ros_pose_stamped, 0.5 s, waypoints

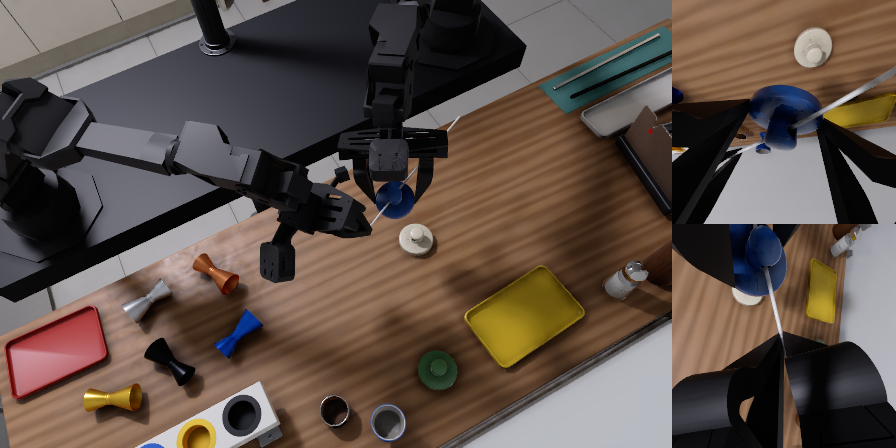R 494 17 168, 33 56 -76, 73 36 58, 1. L 462 87 160, 37 -15 -92, 53 85 7, 59. Camera 792 -131 826, -44 16 -88, 46 89 -7
right_pose: {position: {x: 0.4937, y: 0.0168, z: 0.1681}, orientation: {x: 0.449, y: 0.824, z: 0.346, w: 0.012}}
right_gripper: {position: 0.0009}
left_pose: {position: {x: 0.4616, y: 0.0868, z: 0.1599}, orientation: {x: 0.276, y: 0.939, z: -0.021, w: 0.204}}
left_gripper: {position: 0.0591}

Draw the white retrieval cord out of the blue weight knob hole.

right_pose: {position: {x: 0.5105, y: -0.0125, z: 0.1470}, orientation: {x: 0.447, y: 0.830, z: 0.333, w: 0.005}}
right_gripper: {position: 0.0000}
left_pose: {position: {x: 0.4616, y: 0.0871, z: 0.1596}, orientation: {x: 0.276, y: 0.939, z: -0.020, w: 0.203}}
left_gripper: {position: 0.0548}
